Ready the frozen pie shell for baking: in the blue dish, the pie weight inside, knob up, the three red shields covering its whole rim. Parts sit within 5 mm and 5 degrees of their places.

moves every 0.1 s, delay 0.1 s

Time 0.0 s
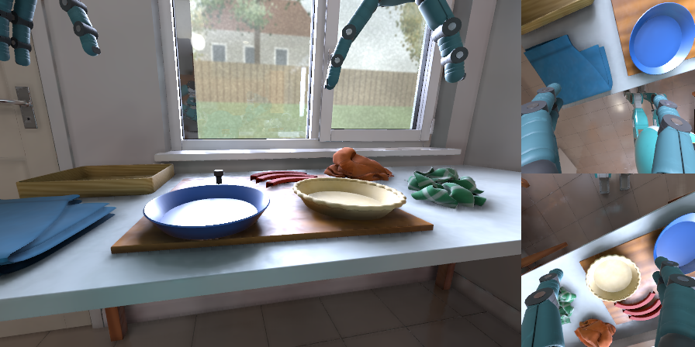C511 R547479321500600500403500522126t500425646i512574647m488574647e603432274 L427466329500600501598500478126t500575645i512426647m488426647e380435278

hold
B504499505
B514497516
B528495532
B541493547
B551492559
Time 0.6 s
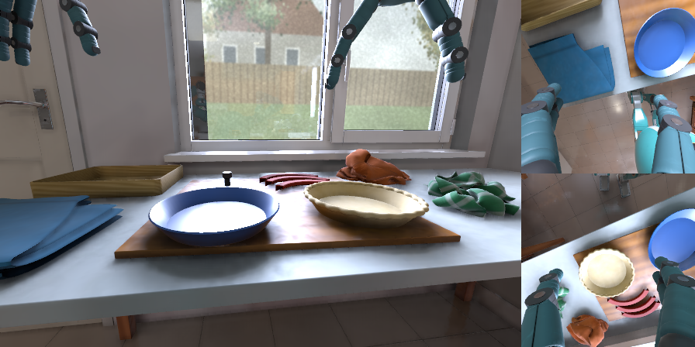C511 R547478321500600500402500522126t500425646i512574647m488574647e604432271 L427466329500600501598500478126t500575645i512426647m488426647e380436278

B558491567
B560491569
B559491569
B556492566
B548493556
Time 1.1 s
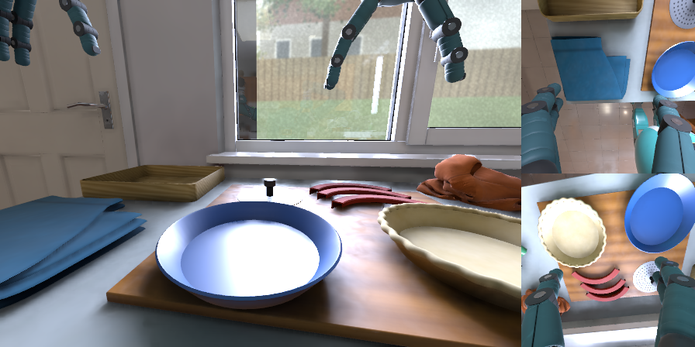C511 R547479321500600499402500522126t500425646i512574647m488574647e603432269 L427466329500600501598500478126t500575645i512426647m488426647e380435278

B538494545
B525496530
B511498514
hold
hold
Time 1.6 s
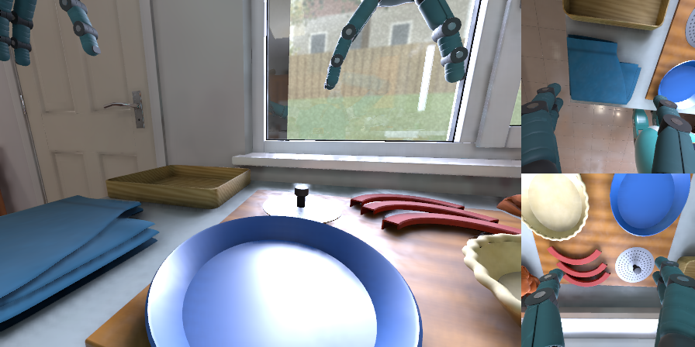C511 R547479321500600499402500522126t500425646i512574647m488574647e603432274 L427466329500600501598500478126t500575645i512426647m488426647e380435277

hold
hold
hold
hold
hold
R502501498t500506500i500494500m500494500 L506502498t500493500i500507500m500507500
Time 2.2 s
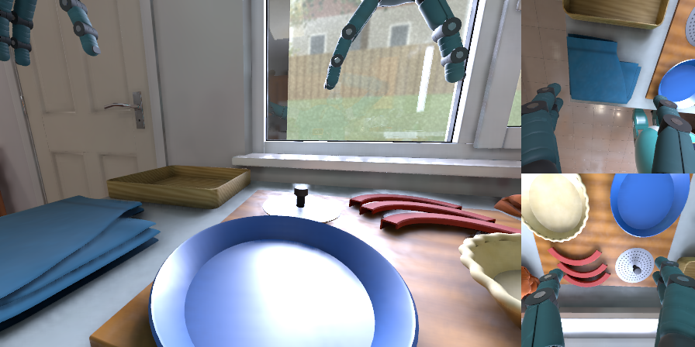C511 R547479321500600500402500522126t500425646i512574647m488574647e603432274 L427466329500600501598500478126t500575645i512426647m488426647e380435278

R505503496t500512500i500488500m500488500 L513506496t500488500i500512500m500512500
R509506493t500511500i500489500m500489500 L525510492t500489500i500511500m500511500
R513508490t500509499i500490499m500490499 L535514488t500491500i500511500m500511500
R518511486t500507500i500489500m500489500 L543517485t500493500i500511500m500511500
R522514483500501500500t500506500i500489500m500489500 L547519484500501500500t500494500i500511500m500511500
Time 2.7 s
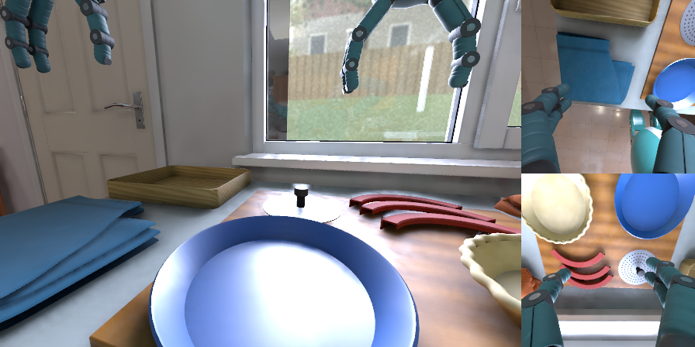C511 R550481318500600500402500522105t500438646i512560647m488560647e607433272 L437470326500600501598500478105t500562646i512440647m488440647e382434280

R525515481t500506500i500488500m500488500 L548519484t500494500i500511500m500511500
R525515481t500507500i500489500m500489500 L548520483t500494500i500511500m500511500
R525516480t500507500i500489500m500489500e523506476 L547519484t500493500i500511500m500511500
R525516480t500508500i500488500m500488500e522504474 L547519484t500492500i500511500m500511500
R525516480500501500500t500509500i500488500m500488500 L547519484500501499500t500491500i500512500m500512500
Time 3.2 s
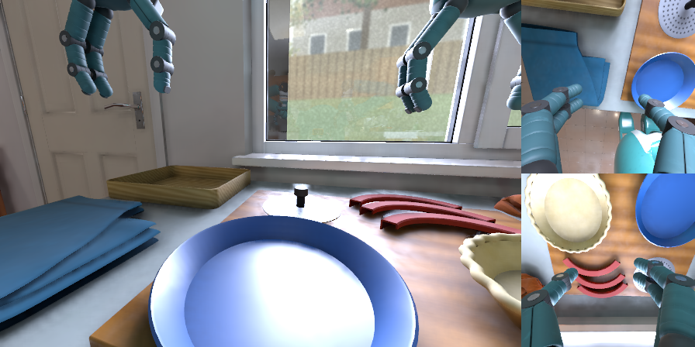C511 R563489307500600500403500523077t500448646i512543647m488543647e620437260 L463481317499600501597501477078t500552646i512457647m488457647e393429291

R526516480t500509500i500488500m500488500 L547520484t500491500i500512500m500512500
R526516480t500509500i500488500m500488500 L548520484t500491500i500512500m500512500
R525515480t500511500i500494500m500494500 L548519484t500490500i500506500m500506500e543492521
R525516480t500512500i500494500m500494500 L547519484t500489500i500506500m500506500e546493518
R525516480500501500500t500512500i500497500m500497500 L547519484500501499500t500488500e549497517
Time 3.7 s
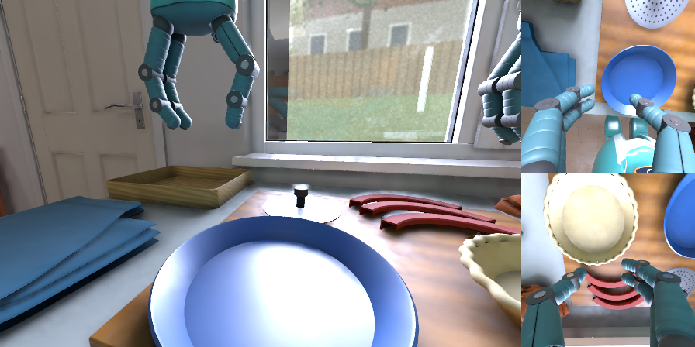C511 R576498296500600500403500524046t500462646i512526647m488526647e630441245 L489492308500600501597500477048t500538646i512473647m488473647e415425304

R525515481t500503499i500496499m500496499 L547519484t500497499i500504499m500504499e550500515
R525516481t500510497i500491498m500491498 L547519484t500489496i500510497m500510497e552502512
R526516480t500504499i500498499m500498499 L547519484t500497499i500502499m500502499e553504509
R526516480500501499500t500510498i500494499m500494499 L547519485t500490498i500506499m500506499e553507506
R525516480t500500501i500504501m500504501 L548519484t500500501i500496501m500496501e553508502
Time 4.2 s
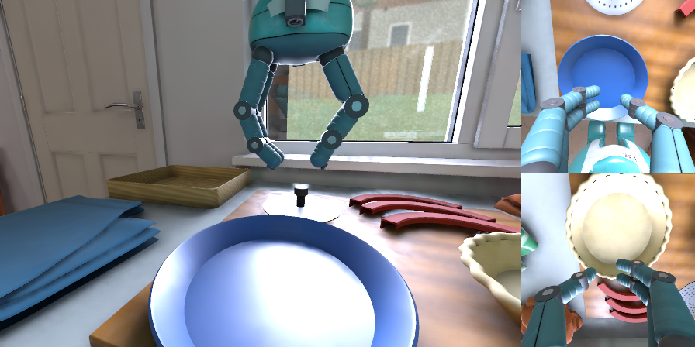C511 R590506285500600500403500524025t500476644i512519646m488519646e637444227 L514502299500600501597500476026t500524644i512481645m488481645e443425311

R525516480 L547520484499501500500t500501501e553511499
R524517481i500505501m500505501 L547519484i500495501m500495501e550512496
R522517483 L547519485t500501501e550513492
R518516486 L544518486
R514513489 L539516487501501499500
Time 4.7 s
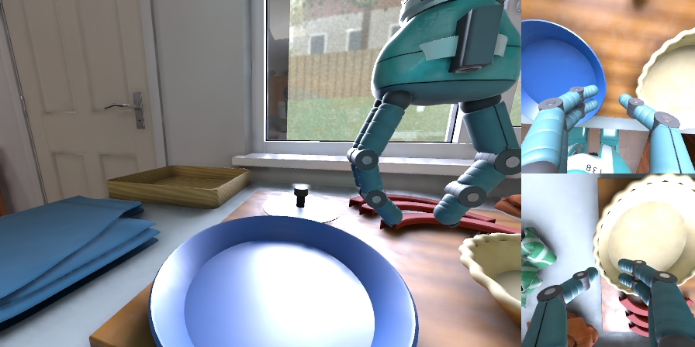C511 R603515275500600500403500525029t500477645i512522646m488522646e638445210 L540513290499600500597501475029t500524645i512478646m488478646e472431309

R509509493 L529512490
R505505496 L518507494
R502502498 L508503498
hold
hold
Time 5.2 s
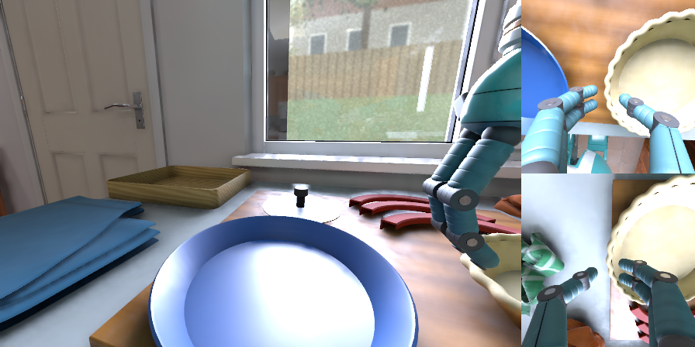C511 R607519271501600500403500525029t500476645i512523647m488523647e637444205 L554518285500600501597500474030t500524645i512477646m488477646e486436305

hold
R499508499t500504500i500495500m500495500 L499508500500499500500t500495500i500504500m500504500
R498516499499501501500 L499516500
R498519499t500504500i500495500m500495500 L499519501499499500500t500495500i500504500m500504500
R499517500t500504500i500495500m500495500 L499517501t500495500i500504500m500504500
R500513500t500504500i500495500m500495500 L499512500t500495500i500504500m500504500
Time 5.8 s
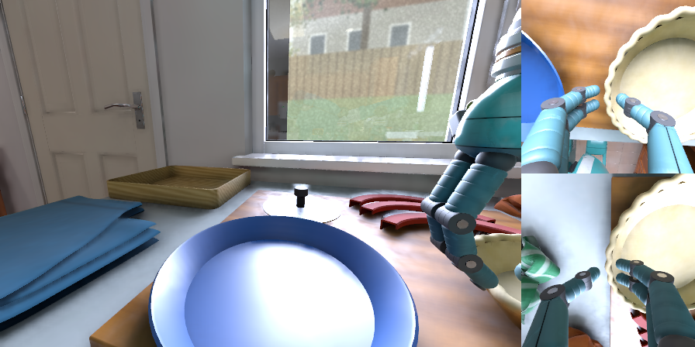C511 R607525271500600499403500526021t500480645i512518647m488518647e637445206 L553524286500600500597500475022t500519645i512481646m488481646e486439306

R500508500t500504500i500495500m500495500 L500508499t500495500i500504500m500504500
R500505500t500504500i500495500m500495500 L501505500t500495500i500504500m500504500
R500503500t500504500i500501500m500500499 L500503501t500500501i500504500m500504500
Rt500504500i500501500m500501500 Lt500501500i500504500m500504500
Rt500502499i500497499m500498499 Li500504500m500504500
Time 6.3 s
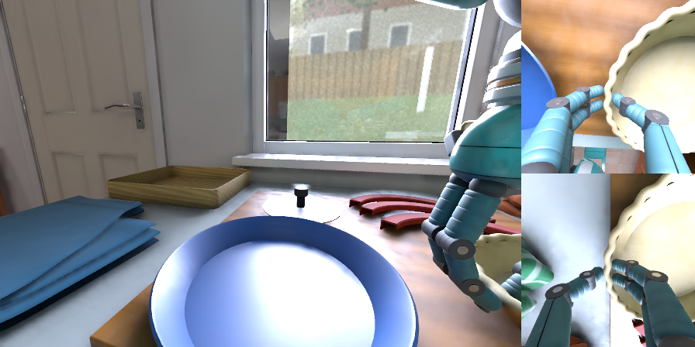C511 R606529271500600499403500526010t500486645i512513647m488513646e638445208 L554528286501600500597499476010t500513646i512486646m488486646e487442306

Rt500504498i500493498m500493499 Li500504500m500505500
Rt500508496i500490497m500490497 Li500499500m500501500
Rt500509496 Lt500495499i500502499m500502499
Lt500491497i500505498m500504498
L500500500t500489496i500508497m500507497
R501496499 L499495500
R500488499 L499488500t500490496m500508497
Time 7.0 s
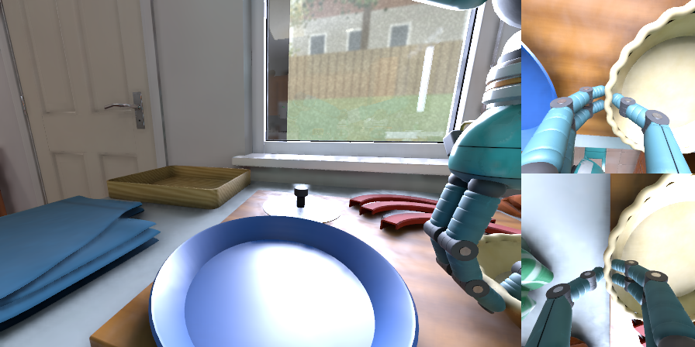C511 R606529271499600499403499526008t500487645i512512646m488512646e638445208 L553528286501600500597499476006t500513645i512490646m488489646e487442306

R498476500 L497477501
R494469501 L493469502
R483473503 L482473505m500507497e480479502
R472483505500501500500 L472483508500501500500
R464492507 L465492510
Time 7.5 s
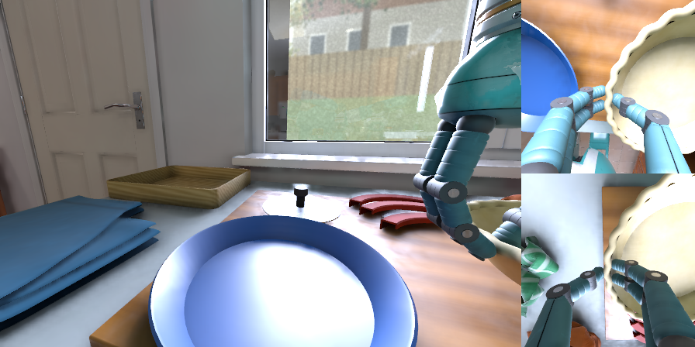C511 R601517272499600500403499526008t500487645i512512646m488512646e637444207 L548515287501600500597499475006t500513645i512490646m488490646e481434307

R462498507499502499500 L462498510500501500500
R460500507 L461501509500502501500
R460501507500501500500e496500542 L460501509500502501500
R459501507500502500500e493497544 L460501510
R459501507500502500500 L460501510500501500500
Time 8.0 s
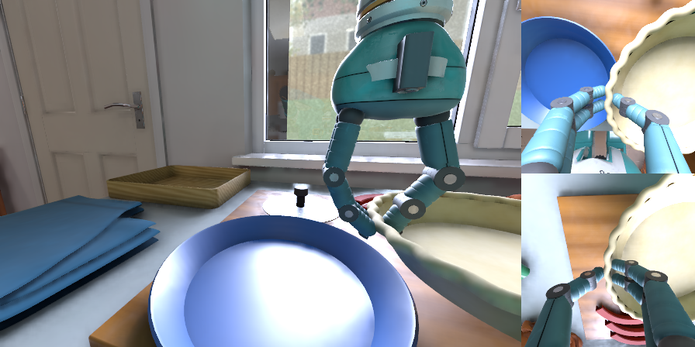C511 R580516275500600499404500529008t500487645i512512646m488512646e637445226 L528515292501600500596499473006t500513645i512490646m488490646e462431312

R458502507500502500500 L459501510500502501500
R458502507 L459501510500502501500e460498500
R457501507500502500500 L458501511500502501500e458497497
R456501507 L458501510
R456501507500502500500 L458501510500501500500
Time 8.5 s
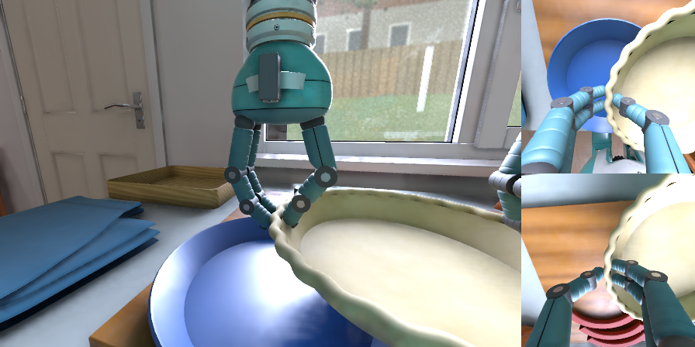C511 R558517280500600499405500532008t500487645i512512646m488512646e628445252 L506515298501600500595500470006t500513645i512490646m488490646e440430313

R456501508e463499544 L458501511500502500500
R457501508500502500500e463497539 L459501510
R461501506 L463500509500502501500
R471501504 L473500507
R482501502 L483500504
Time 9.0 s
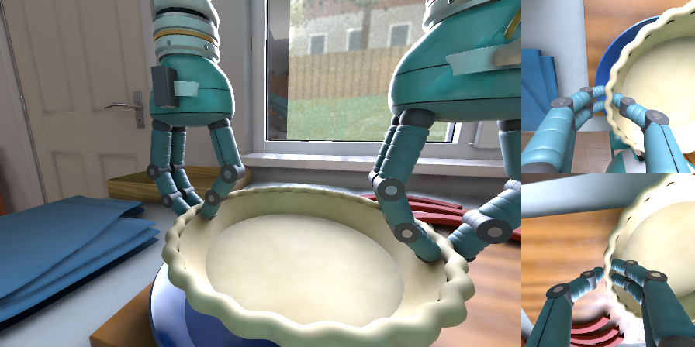C511 R536517284500600499406500534008t500486645i512512646m488512646e610445275 L485516304501600500594499467006t500513645i512490646m488490646e415432308

R492500501m500493498 L492500501
R497499500500501500500
hold
R500500500500500500500
R501501500 L500500501
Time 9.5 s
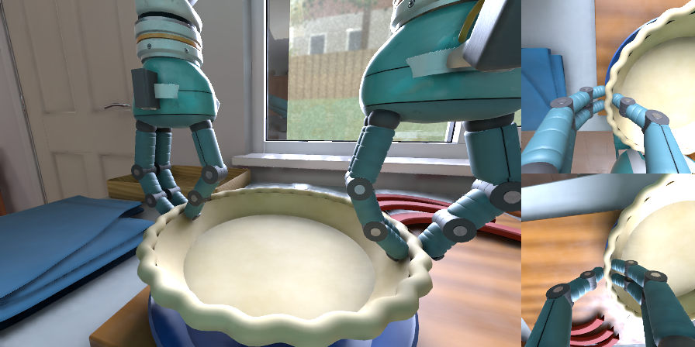C511 R532517284500600499407500536008t500486645i512512646m488511646e606446278 L481516305500600500594500466006t500513645i512490646m488490646e410433306

R501507501 L500505502
R501513502 L500512502
R500516503 L500516502e504503504
R500516502 L500516501
R500514501 L500513501
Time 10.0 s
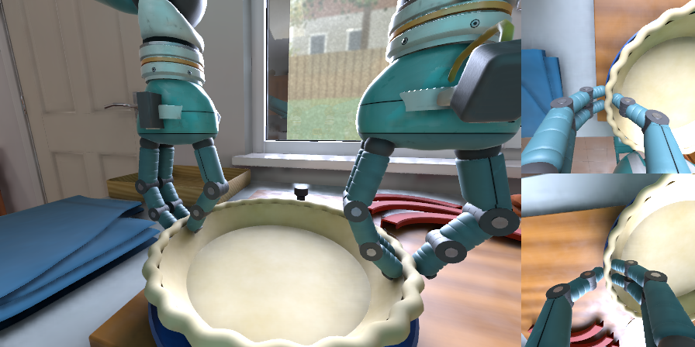C511 R533523285500600499406500535008t500486645i512512646m488511646e606449279 L481521305500600500594500467006t500513645i512490646m488490646e412435308

R500511500 L500511500
R500507500 L500507500
R500504500 L500504500
R500502500
hold
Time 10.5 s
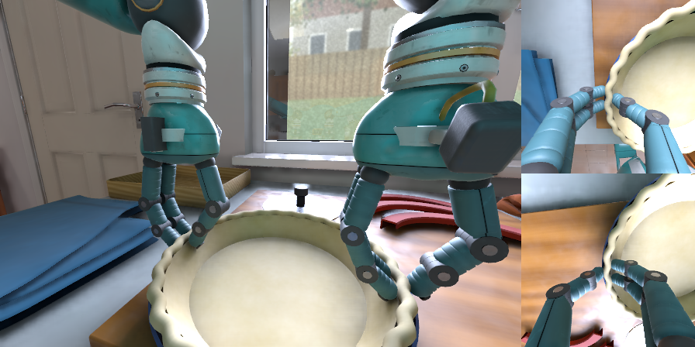C511 R532527285500600499406500535008t500486645i512512646m488511646e605452280 L481526306500600500594500467006t500513645i512490646m488490646e413437309

hold
Rt500505498i500496499m500497499 Lt500495498i500503499m500504499
R501500500t500501500i500499500m500499500 L500499500t500500499i500501500m500501500
R501499500t500499500i500502500m500502500 L500498500t500502500i500499500m500499500
R500497500t500497500i500503500m500503500 L500497500t500503500i500497500m500497500
R499492500t500496500i500504500m500504500 L500494500t500503500i500496500m500496500
R500486500t500492500i500508500m500509500 L500489500t500507500i500491500m500491500
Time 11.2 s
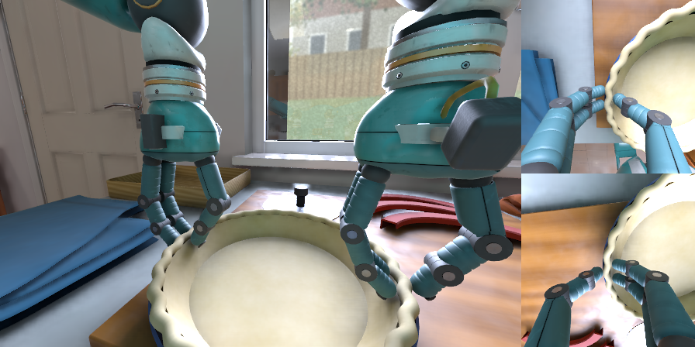C511 R533526285500600499406500535013t500484645i512514647m488514647e605452280 L481525306500600500594500467011t500516645i512488647m488487647e413437309

R503475502501497500500t500486500i500515500m500515500e504483493 L501482501t500515500i500484500m500484500
R507467506501492500500t500489500e507478489 L505475505t500512500i500486500
R517472515500483500500 L513476514
R527483524500474500500 L522482523i500496500
R532493527500469500500 L527492529
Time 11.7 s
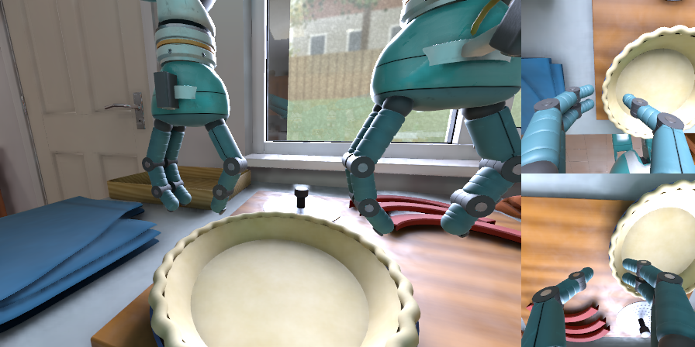C511 R538514290500600500402500518041t500470646i512529647m488529647e609445276 L485515310500600500594500467041t500530645i512472647m488472647e413433308

R532498528500468500500 L529499532
R531501528500467499500 L529502533e531504512
R531501528500467499500 L529503533501499500500e532505511
R532500528500468500500 L529503532e532506510
R531500528500468500500 L529503532e531508509
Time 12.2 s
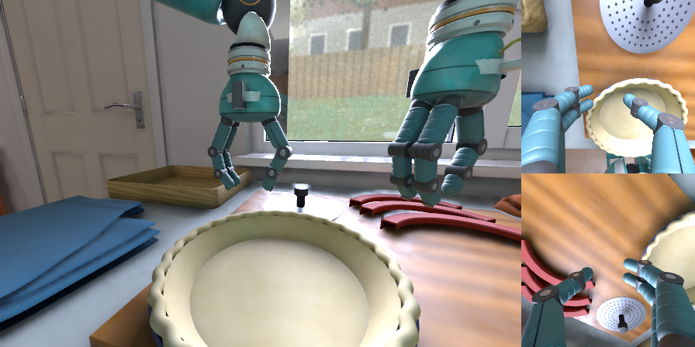C511 R555513305500600500409499459042t500470646i512530647m488529647e619448267 L501514327500600500594500467042t500530645i512471647m488471647e429434314

R531501528500467500500 L529503532e532510508
R531502528500467499500e504503496 L529503532e533512507
R532502528501468499500e503503497 L530503532e534512505
R532504529501469500500e502505499 L528502532
R531511527500475500500 L525502528
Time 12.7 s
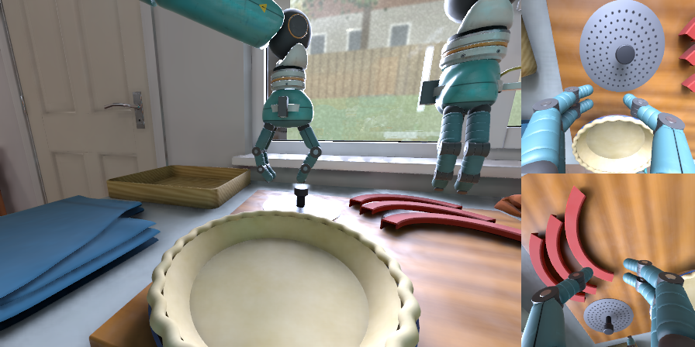C511 R573514320500600499447499415042t500470646i512530647m488529647e622451264 L517515344500600500594500467042t500530645i512471647m488471647e447440318

R527516524500482500500 L521502524501499500500
R518515516501491500500 L515501517
R509511509501497499500 L509501510
R503505503
R501502501 L501500501
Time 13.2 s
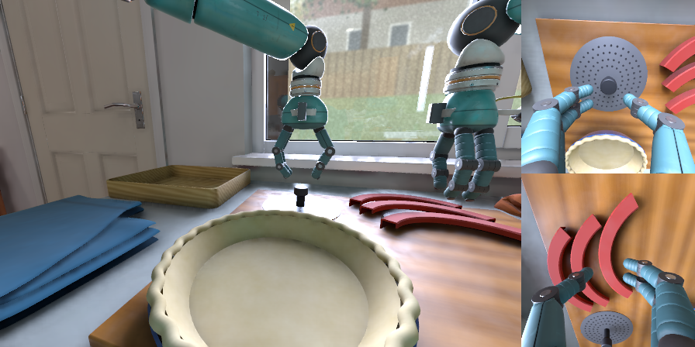C511 R583520329500600499468499405042t500470646i512530647m488529647e622455266 L526515353500600500595500468042t500530645i512471647m488471647e461445318

hold
hold
L500507501t500496500i500504500m500505500
L500515502500500499500t500495500i500505500
L500518502t500495500i500505500m500506500
L500516501t500495500i500505500m500506500
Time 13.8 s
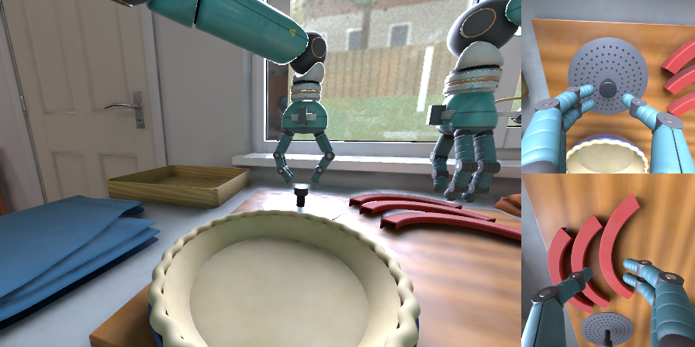C511 R583520329500600499467500405042t500470646i512530647m488529647e622455266 L526518354500600500595500468036t500527645i512474647m488474647e461447318

L500512500t500495500i500505500m500506500
L500508500t500495500i500505500m500506500
L500505500t500495500i500505500m500506500
L500503500t500501500i500505500m500502500
Lt500497499i500502499m500503499
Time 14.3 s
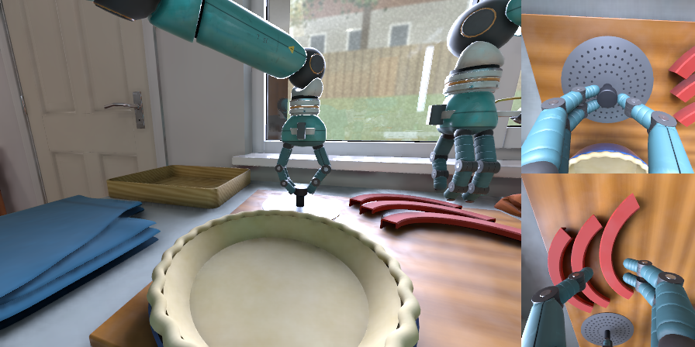C511 R583520329500600500467500405042t500470646i512530647m488529647e622455266 L526524354501600500595500468023t500521645i512480647m488482647e462450319

Lt500489496i500507497m500508497
Lt500482493i500511495m500513495
Lt500480492i500513495m500515494
hold
Lt500482493
hold
L500496500
L500489500
L500475500
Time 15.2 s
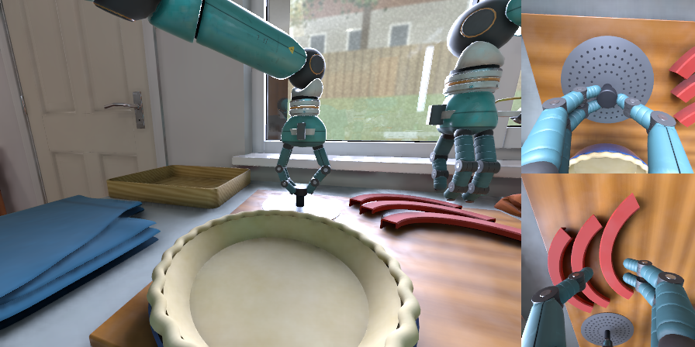C511 R583520329500600499467500405042t500470646i512530647m488529647e622455266 L526524354500600500595500468019t500519645i512482646m488483646e462450319

L499465498t500485494i500511497m500513496
L497463487t500487495i500509497m500511496
L493470474t500485494i500511496m500512495e482472495
L488483463t500483493i500513495m500514494
L486495456t500482492i500514495m500515494
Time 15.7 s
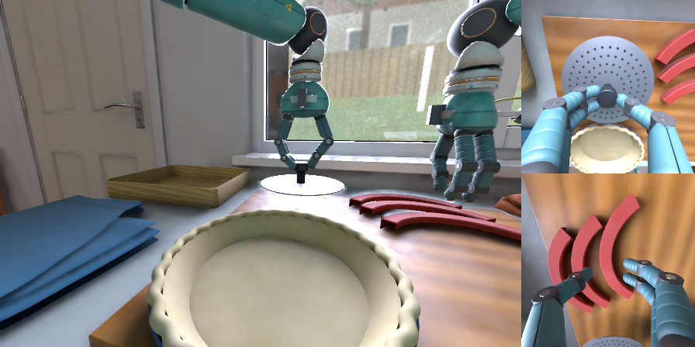C511 R583520329500600499467499405042t500470646i512530647m488529647e622455266 L525509348501600501595500468020t500519645i512482646m488483646e457440317

L485502452
L486501452t500482493
L486501452
L486502452e485487494
L486502453499499500500e488486493
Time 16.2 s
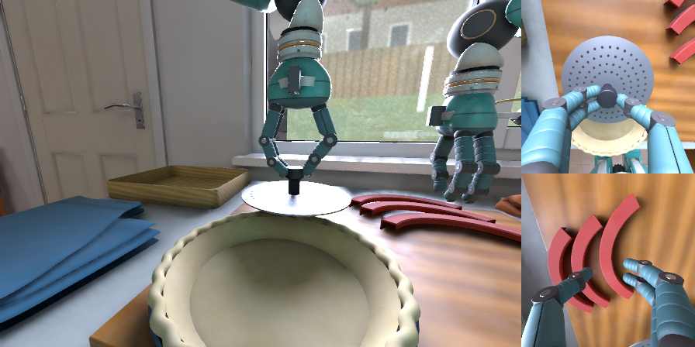C511 R583521329500600499467499405042t500470646i512530647m488529647e622455266 L517509324501600501595500468019t500519645i512482646m488483646e444433315

L486501454
L487501457
L489501463
L491501473
L495500484
